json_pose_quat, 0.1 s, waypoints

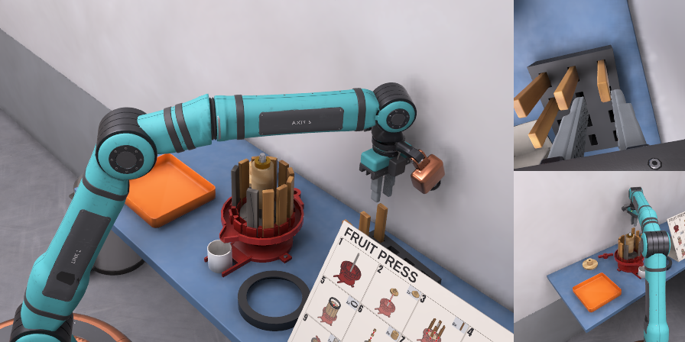R 846 -209 176, 0 0 -100, 97 24 0, 25. Camera 114 -1301 1165, 30 75 -59, 93 -37 0
{"arm": {"position": [0.846, -0.209, 0.176], "rotation": [0.001, 0.618, 0.786, 0.002], "gripper": 0.025}}

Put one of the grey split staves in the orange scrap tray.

{"arm": {"position": [0.802, -0.196, 0.221], "rotation": [0.000, 0.576, 0.817, 0.002]}}
